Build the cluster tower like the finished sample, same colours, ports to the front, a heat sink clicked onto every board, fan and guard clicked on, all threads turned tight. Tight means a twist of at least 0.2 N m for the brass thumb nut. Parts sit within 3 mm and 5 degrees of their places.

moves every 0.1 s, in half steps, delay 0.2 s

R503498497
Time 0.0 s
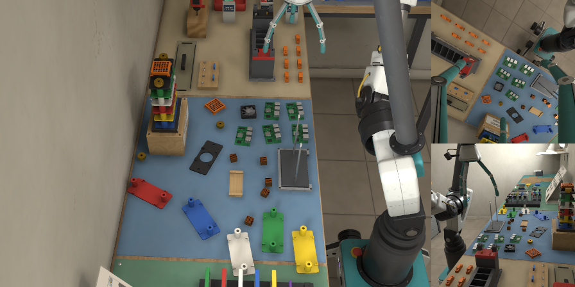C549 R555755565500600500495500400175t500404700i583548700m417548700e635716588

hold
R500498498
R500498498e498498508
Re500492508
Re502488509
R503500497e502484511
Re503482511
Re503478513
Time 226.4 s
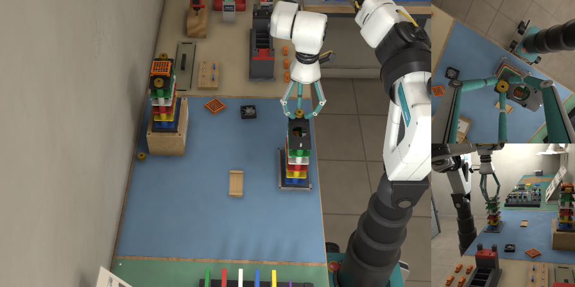C549 R556775508501600500496500400027t500480699i518509698m483509699e575703593

R502496499500404500500m499501500e514508510
R502496499500378500500t500499500i501502500m498501500
R502498499500362500500t500498501i501502501m498502501
R501498496500358500500i501502501e509512506
R502498499500356500500i501501501
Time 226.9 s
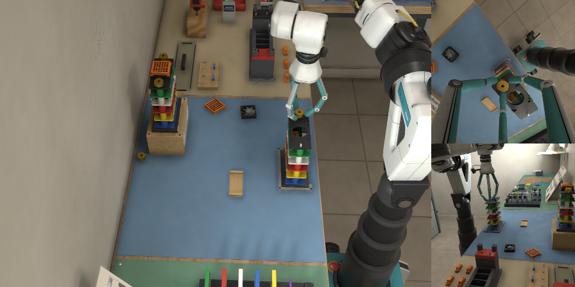C549 R556775508500600500541500409028t500479699i518509698m482510699e574703593

R503498497500356500500
R503498497500356500500
R503498497500356500500e509508506
R500496498500356502500
R503496497500356502500
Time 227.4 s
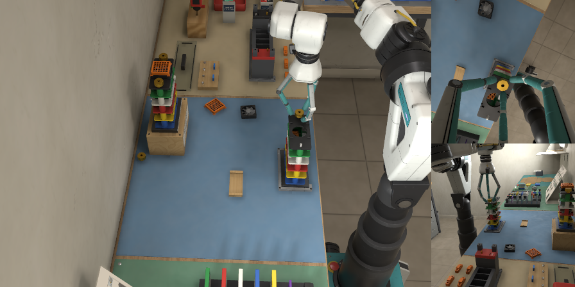C549 R556775507501600500600499491032t500477700i520511699m481512700e573705593

R503498497500356502500
R503498497500356500500e509512506
R500498498500354500500
R502496499500354500500
R503498497500356500500
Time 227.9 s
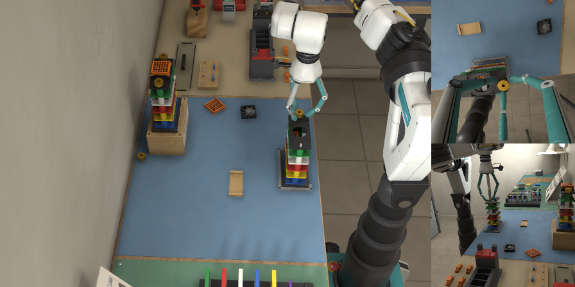C549 R556775508500600500557500582032t500477700i520511699m481512700e573707593

R503498497500356500500e510512509
R503498497500356500500
R503496497500356500500
R502496499500356500500e511512507
R500498498500356500500
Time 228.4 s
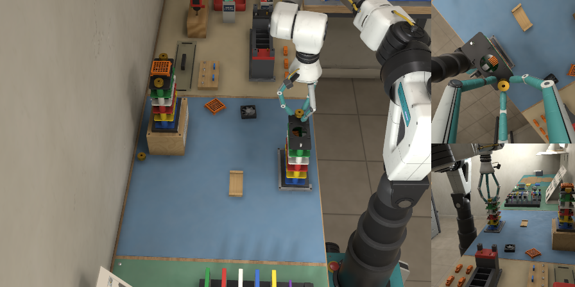C549 R556775508500600500456500590032t500477700i520511699m481512700e573709593

R500498498500356500500e512510509
R503498497500356500500
R503496497500356500500e510510509
R503496497500354500500
R503498497500354500500e510510509
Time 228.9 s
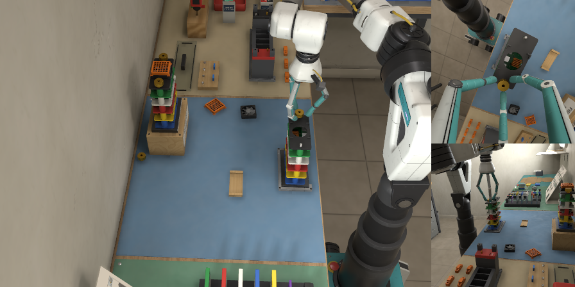C549 R556774508500600500400500506032t500477700i520511699m481512700e572711593

R503498497500362500500t500503500i498499500m503498500
R503498497500404500500t500505500i496498500m505497500
R501498496500448500500t500505500i496498500m505497500
Rt500504500i496498500m501499500
Rt500503499i496498499m505497498
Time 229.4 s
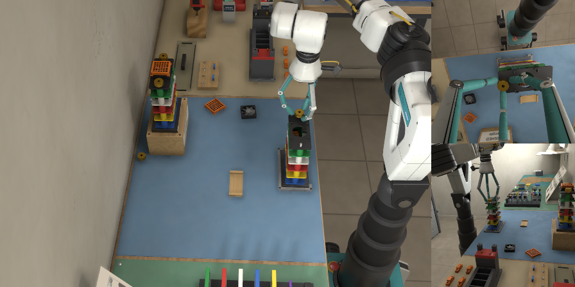C549 R556774508500600500441500419027t500481700i518510699m483510700e572713593

Rt500505498i494496498m509495497
R502498499500506502500t500504498i496497498m507496497
R502498499500530500500t500505498i495497498m508496497
R502498499500560500500t500506498i494496497m508495497
R503498497500596500500t500506498i492496497m509494497
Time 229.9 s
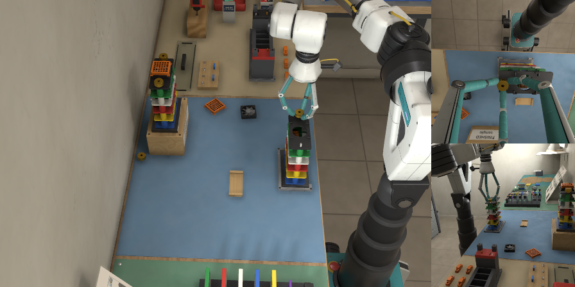C549 R556774507500600500447500415021t500483699i514508699m485509700e571713593

R503498497502622500500m508492496e513488505
R503496497502638500500t500506498
R503496497500642500500i491496497
R503496497500644500500m508491497e517490508
R505496497500646500500t500507498i491496497m509492497
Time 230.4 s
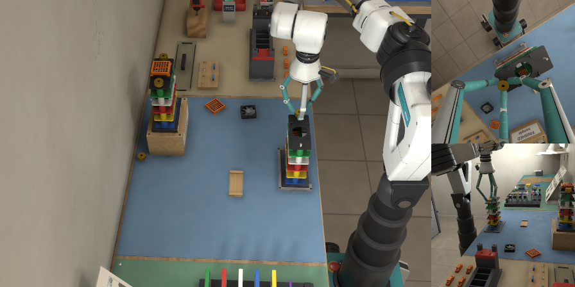C549 R555774508500600500406500467020t500484698i515508699m486510699e572711593

R505496497500646500500
R503498497500646500500t500508498i489495496m510490496
R503498497500644500500t500508498i488494496m512489495e516496510
R503496497500644500500
R503496497500644500500t500509497m511489495
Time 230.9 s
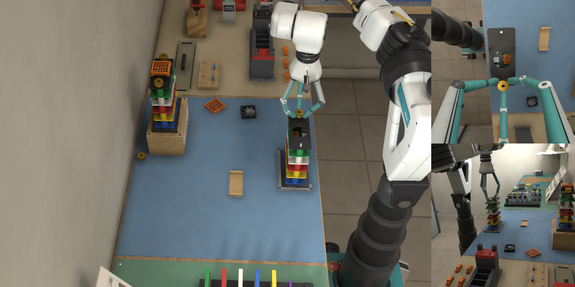C549 R555774508500600500425500566020t500484698i514508699m486510699e572710593

R505498497500646500500e516492504
R505498497500646500500
R503496497500646500500
R503496497500646500500e515494506
R503496497500646500500
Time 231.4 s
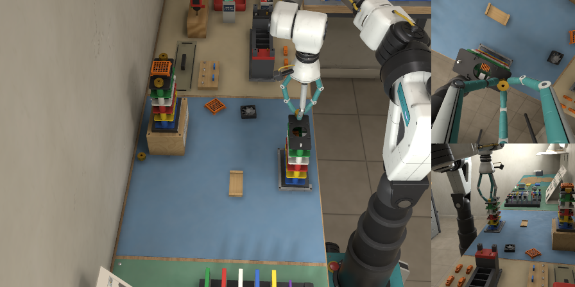C549 R555774508500600500522500598020t500484699i514508699m486509699e573707593

R503496495502644500500
R503498495500644500500e514492503
R503498497500644500500
R503496497500646500500
R503496497500646500500
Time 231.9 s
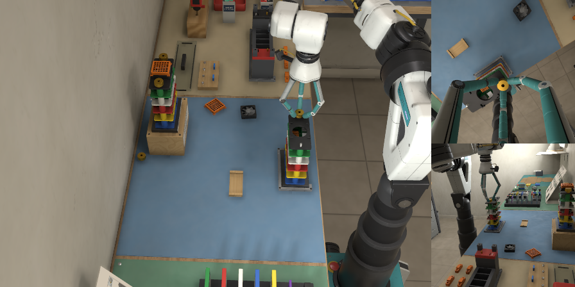C549 R556774508500600500596500529020t500484699i514508699m486509699e573706593

R501496496500646500500e515492506
R501496496500646500500
R503496497500646500500
R503498497500644500500
R503498497500636500500e515496506
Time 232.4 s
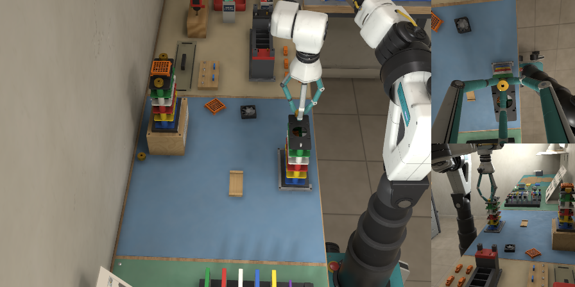C549 R556774508500600500571500430020t500483699i514508699m486508699e574703593

R503496497500598500500
hold
R502496499500518500500
hold
hold
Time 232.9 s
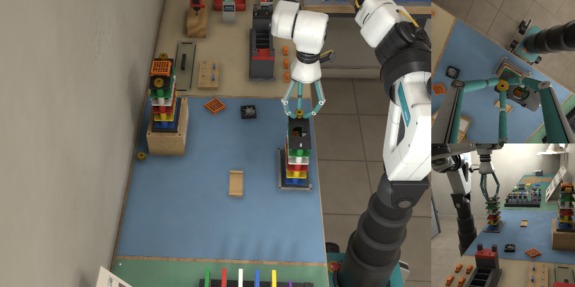C549 R556774507500600500497500400020t500483699i513508699m485508699e575702593

Rt500507498i492496497m508492497
Rt500502499i497498499m503497499
Rt500499500i501500500m499500500
Rt500499500i501501500m499500500
Rt500498500i501501500m499501500
R501498496t500498500i502501500m498501500
Rt500498500i502501500
Ri503501500m498501499
R503498497500496500500t500498500
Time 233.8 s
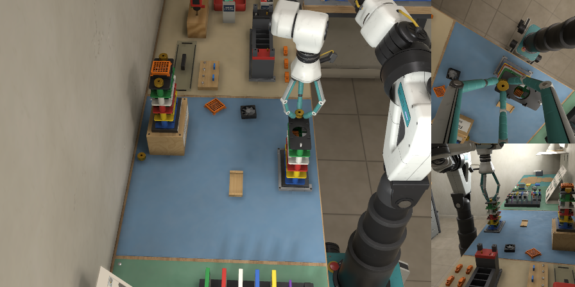C549 R556774508500600500493500400025t500481699i515510699m483510700e575702593

R502498499500472500500t500498501i502501501m499501500
R502498499500440500500
R502498499500404500500
R503498497500378500500i501500500e507512504
R503498497502362500500
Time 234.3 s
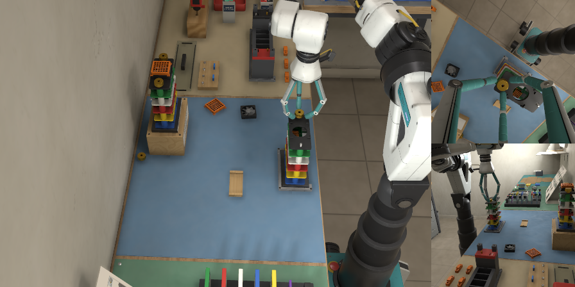C549 R556774508500600500507500400032t500478700i519511700m480511699e575702594

R503498497502356500500
R501498496500356500500e507508504
R501498496500356500500
R500498498500356500500
R503498497500354502500
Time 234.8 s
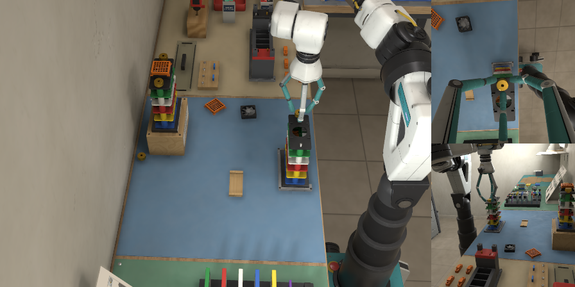C549 R556774508500600500586500449032t500478700i520511700m480511699e574704593

R502498499500354500500e510516509
R502498499500354500500
R503498497500354500500
R503498497500354500500e510512509
R503498497500356500500
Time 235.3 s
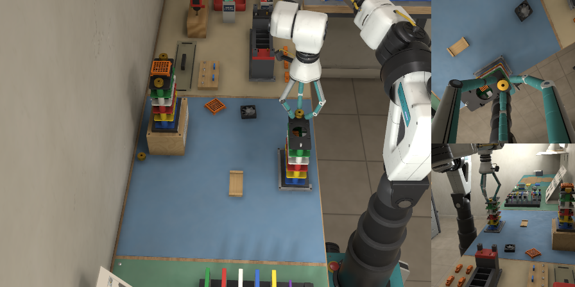C549 R556774508500600500586500550032t500478700i520511700m480511699e573706593

R502498499500356502500
R503498497500356500500e511508507
R503498497500354500500
R503498497500354500500
R501498496500354500500
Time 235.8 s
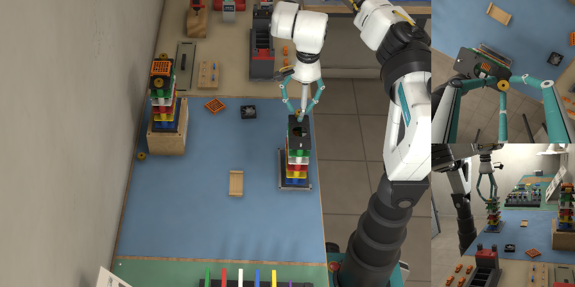C549 R556774508500600500498500600032t500478700i520511700m480511699e573708593

R502498499500356500500e511514507
R500498498500356500500
R503498497500356500500e512510509
R503498497500354500500
R502498499500354500500e513510507
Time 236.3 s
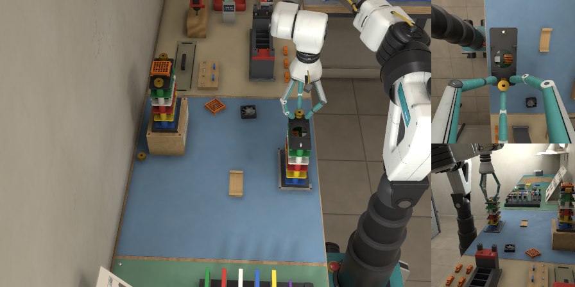C549 R556774508500600500411500546032t500478700i520511700m480511699e572710593

R500498498500354500500
R501498496500354500500
R503498497500362500500t500503500i497498500m502499500e511508507
R503498497500402500500t500505500i495497500m504498500
Rt500505500i495497500m504498500
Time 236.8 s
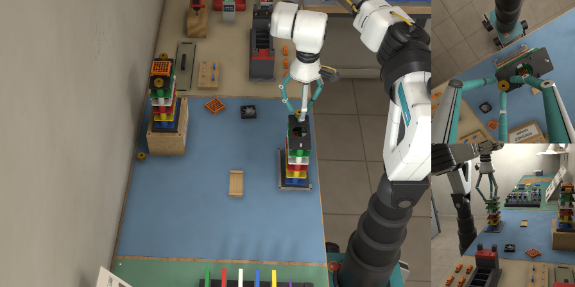C549 R556774508500600500417500445032t500478700i520511700m480511699e572712593

Rt500504500i496498500m504498500
Rt500504499i495498499m504498499
Rt500507497i491495496m509495496
R501498496500504500500t500507497i491495496m510494496
R501498496500528500500
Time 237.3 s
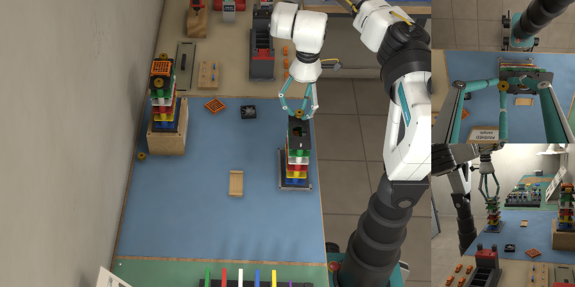C549 R556774508500600500447500415021t500484700i514508700m484509700e572712593

R501496496500558500500
R503496497502596500500
R503498497502622500500i491497497m508494497e513494507
R503498497502638500500
R502498499500644502500
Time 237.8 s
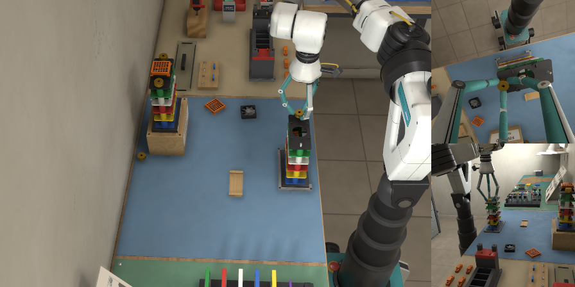C549 R556774508500600500420500440020t500484699i514507699m485510699e572712593

R502496499500644500500e517494506
R502496499500644500500
R502496499500644500500i488497496m508493497
R502498499500646500500t500508498i487496496m509491497e519494509
R502498499500646500500t500509497i485495495m510491496
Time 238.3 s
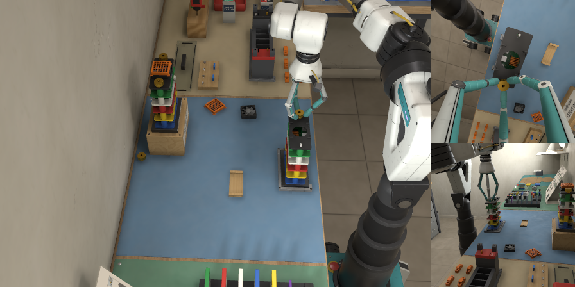C549 R556774507500600500408500539020t500484699i515507699m486510699e572710593

R502498499500646500500m511491496
R504498499500646500500e516492504
R504496499500646500500
R505496497500644500500i485496495
R505498497500644500500
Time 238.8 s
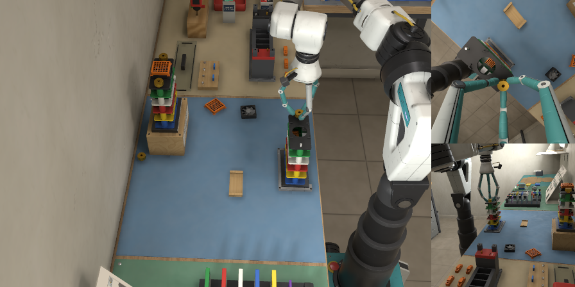C549 R555775508500600500490500599019t500484699i514507699m486509699e573709594

R505498497500644500500e512494503
R505498497500646498500
R505496497500646498500
R505496497500646498500e513492505
R505496495500644500500
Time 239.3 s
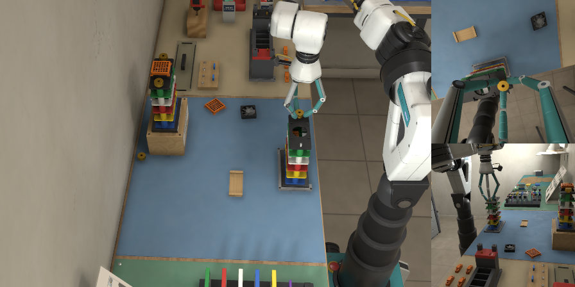C549 R555775508500600500582500557019t500484699i514507699m486509699e574707594

R505496495502644500500
R505498495500644500500e515494506
R503498495500646500500
R503496495500646500500
R503496495500646500500e513496505
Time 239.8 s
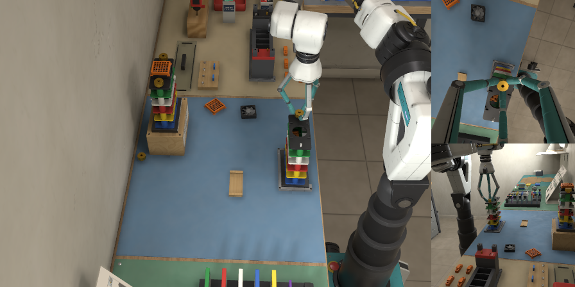C549 R556775508500600500590500457019t500484699i514507699m485508699e574705594

R501498496500644500500
R501498496500638500500t500510497i486497495m512491495
R501496496500598500500e515496506
R501496496t500508498i488498497m510492496
R501496496500516500500
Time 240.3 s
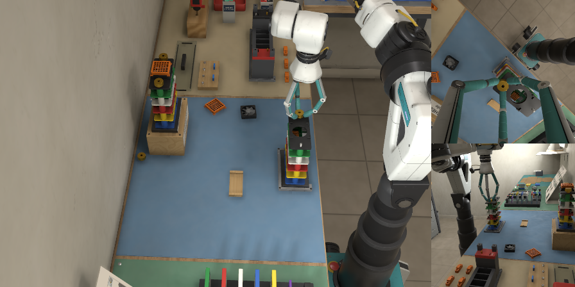C549 R556775508500600500508500400019t500484699i513507699m485508699e575703593

R501498496500504500500i487497496m511492496
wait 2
Rt500507498i490498497m508494497
Rt500502499i497499499m503498499
Rt500499500i501500500m499500500
Rt500499500i501501500m499501500
Rt500498500i501501500m498501500
Rt500498500i501502500m498501500
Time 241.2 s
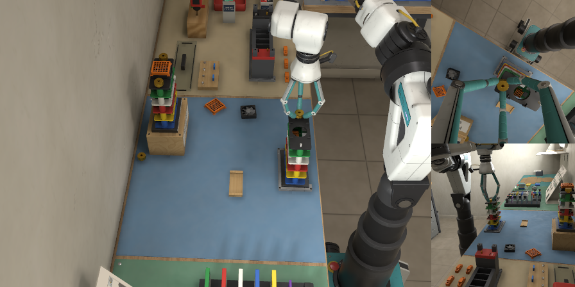C549 R556775508500600500494500400022t500482699i515507699m484509699e575702593

Rt500497500i502502500m497501500
Rt500498500m498501500
Ri503502500m499501500
Rt500499500
R503498497500496500500m500501500
R503498497500472500500
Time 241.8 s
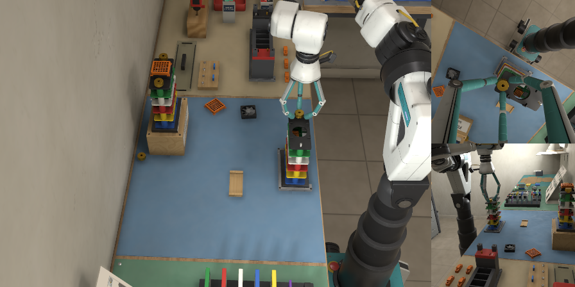C549 R556775508500600500494500400030t500479699i519511699m481510699e575702593

R503498497500440500500
R502498499500404500500t500499500
R502498499500378500500e511510507
R502498499502364500500
R503498497501356502500
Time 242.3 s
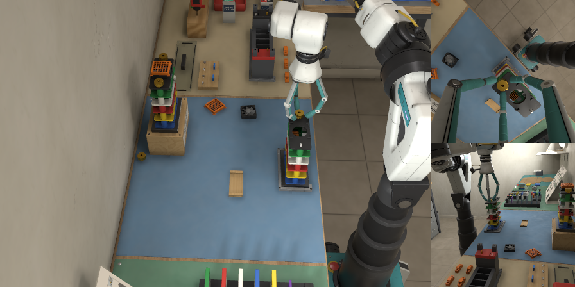C549 R556775508500600499531499405032t500477699i519511699m481511699e575703593

R503498497500356502500
R501498496500354500500e509512506
R502498499500356500500
R503498497500354500500
R503498497500356500500
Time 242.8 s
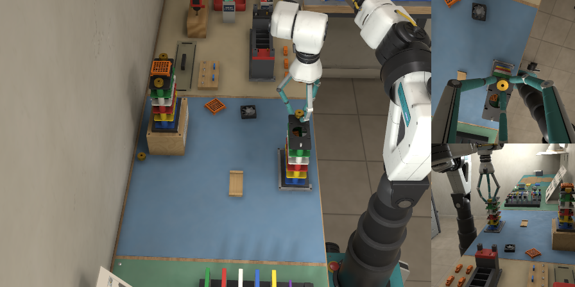C549 R556775508500600500598500479032t500477699i519511699m481511699e574705594

R502498499500354500500e509510504
R500498498500356500500
R501496496500354502500
R503498497500356502500
R503498497500354500500e510510509
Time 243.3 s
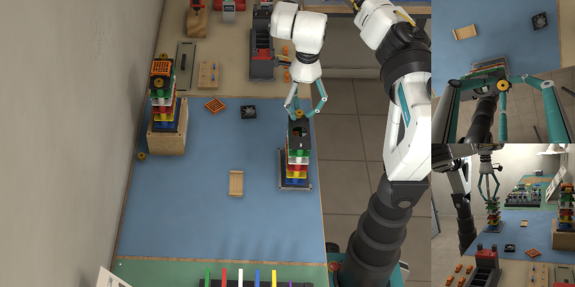C549 R556775508501600500566500575032t500477699i519511699m481511699e573706593

R502498499500356500500
R503498497500354500500
R503498497500356500500
R503498497500354500500e510512509
R500498498500356500500
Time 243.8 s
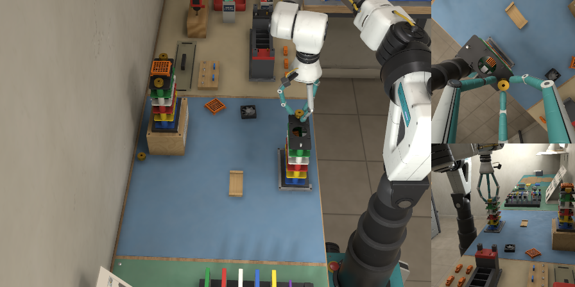C549 R556775508500600500466500594032t500477699i519511699m481511699e573708593

R501498496500356500500
R503498497500356500500e510512509
R503498497500354500500
R502498499500354500500
R502498499500354500500e513508507
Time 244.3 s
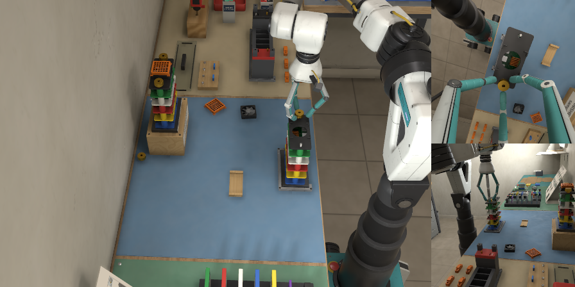C549 R556775508500600500401500516032t500477699i519511699m481511699e572711593

R502498499500356500500
R501498496500364502500t500502500i498499500m502499500
R503498497500402500500t500504500i496498500m504498500
Ri496498500m504498500
Rt500504500i496498500m504498500
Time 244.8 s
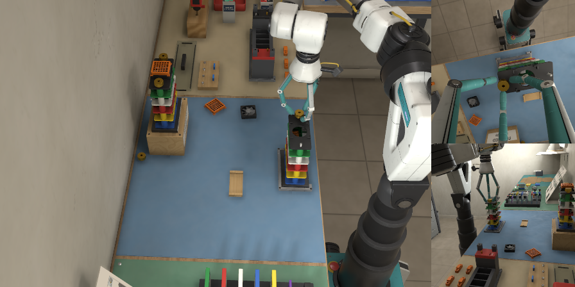C549 R556775508500600500436500423030t500478699i518511699m482511699e572712593

Rt500504500m499500500
Rt500502500i496498499m504498499
Rt500505498i492495496m510495496
R501498496t500504498i493495497m510495497
R501498496500504502500t500505498i492495497m510495497
R503496497500528502500
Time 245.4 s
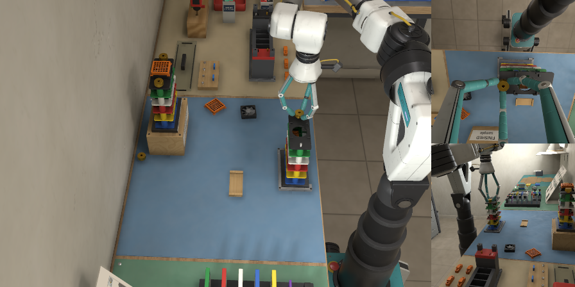C549 R556775508501600500447500415021t500483699i514508699m484509699e572713593

R503496497500558500500
R503496497500596500500e515494506
R503498497500622500500i491497497m508494497
R503498497500638500500
R503498497500642500500e515492506
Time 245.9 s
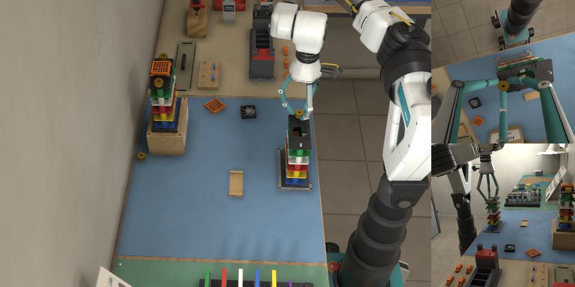C549 R556775508500600500420500440021t500483698i515507699m485509699e572713593

R503496497500644500500
R503496497500644500500
R503498497500646500500e517492508
R502498499500646500500
R502498499500646500500t500504499i490497497m507493497
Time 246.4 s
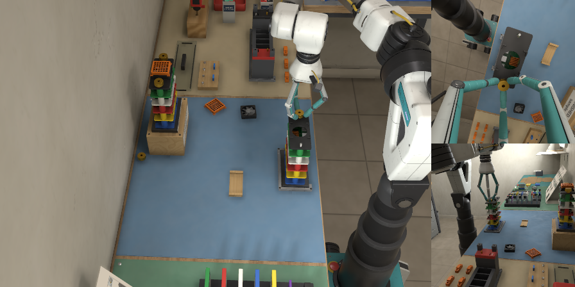C549 R556775508500600500408500539021t500484698i515508699m485509699e572711593

R502496499500646500500
R502498499500646500500i490498497e517492508
R503496497500646500500t500506498i488497497m508494497
R505496497500644500500t500507497i487496496m510494496
R505498497500644500500t500506498i489497497m509495497
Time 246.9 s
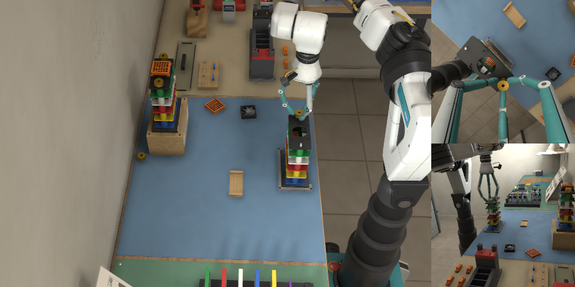C549 R555775508500600500490500599021t500483699i515507699m485508699e573709594

R505498497500644500500m508495498e515496508
R503496497500646500500t500507498i488497496m509494497
R503496497500646500500t500508498i486496496m510493497
R503498497500646500500m511493496e513492505
R503498497500644500500
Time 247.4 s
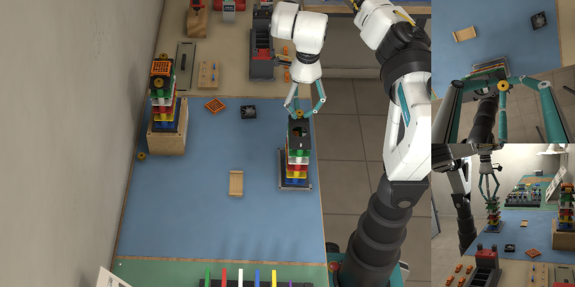C549 R555775508500600500582500557020t500483698i515507699m485508699e574707594

R503496497500644500500t500507498i488497496m509495496
R503498497500644500500t500505498i490498497m507496497e515492506
R503498497500646500500t500506498
R503496497500646500500t500505499i491498497
R503496497500646500500
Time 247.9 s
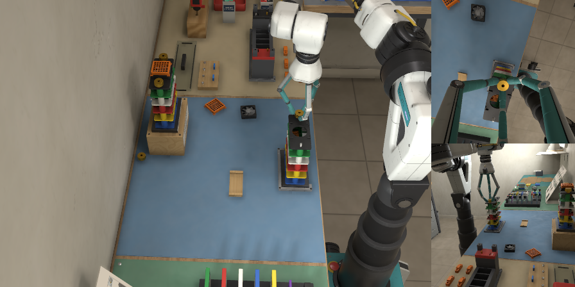C549 R555775508500600500590500456020t500483698i514508699m485508699e574705594

R503498497500646500500t500506498i490497497m509496497e515496508
R503498497500638500500i491498497m508496497
R503498497500598500500
R503496497500552500500
hold
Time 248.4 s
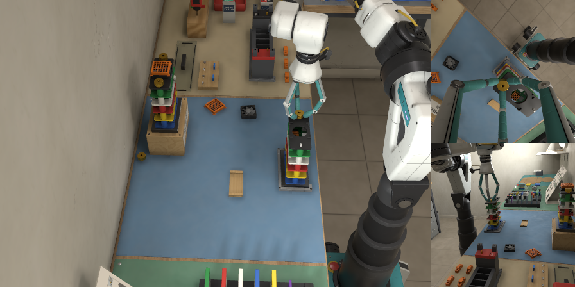C549 R556775508500600500507500400021t500483698i514508699m484508699e575703593

hold
hold
Rt500505499i492496497m509496497
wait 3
R503496497
hold
hold
Rt500503499i496498499m505498499
Rt500501500i500500501m501500500
Rt500499500i501501500m499500500
Rt500498500i501501500m499501500
Rt500498499i502501499m498501499
Rt500498500
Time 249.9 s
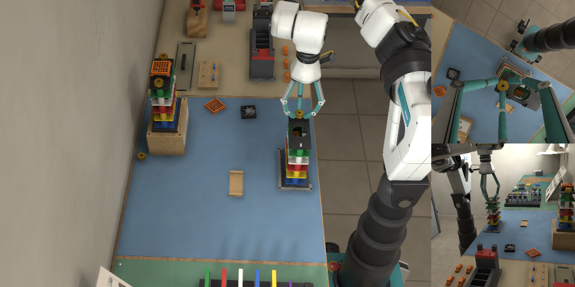C549 R556775508500600500494500400025t500481699i515509699m482509699e575702593

Ri502501500m499501500
Rt500499501i503502501m499502501
R503498497500486500500t500499501
R503498497500458500500t500499500
R503498497500424500500t500499500e513504507
R500498498500392500500t500499500
R501498496500372500500
R503498497500360500500
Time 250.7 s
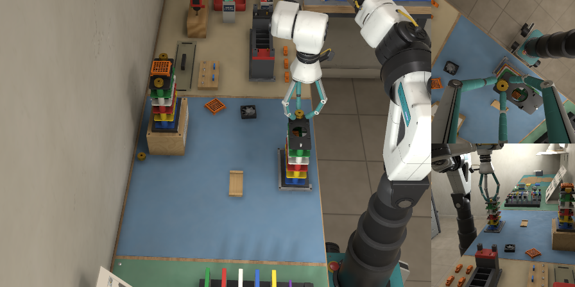C549 R556775508500600500513500401031t500478699i519511700m480511700e575703593

R503498497500358500500
R502498499500358500500e511510507
R503498497500358502500
R503498497500358502500
R503498497500356502500
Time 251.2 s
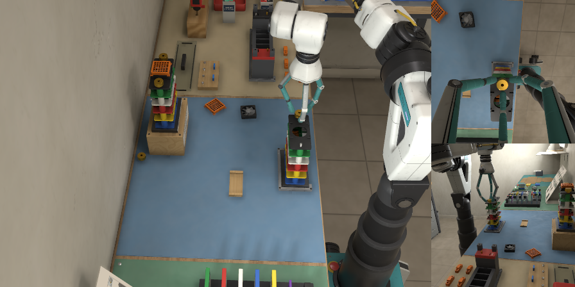C549 R556775508501600500590499456032t500478699i519511700m480511700e574705593

R500498498502358500500e505514505
R500498498502358500500
R501498496500358500500e509506504
R503498497500358500500
R503498497500358500500
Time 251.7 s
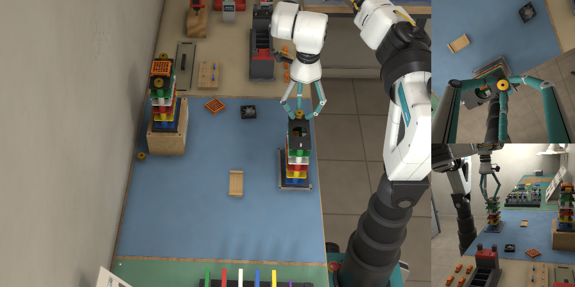C549 R556775508500600500583500556032t500478699i519511700m480511700e573706593

R503498497500356500500
R503498497500356500500e511512507
R502498499500358500500
R502498499500358500500
R502498499500358500500
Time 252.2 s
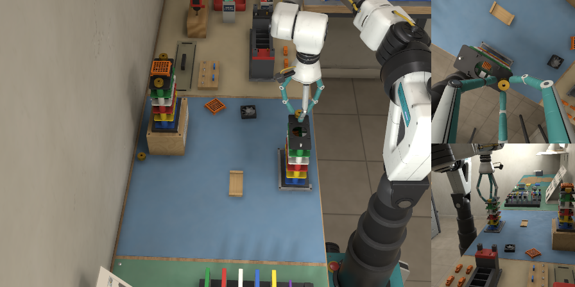C549 R556775507500600500503500600032t500478699i519511700m480511700e572708593

R501498496500358500500e511508507
R501498496500358500500
R503498497500358500500
R503498497500356500500
R502498499500356500500e513512507
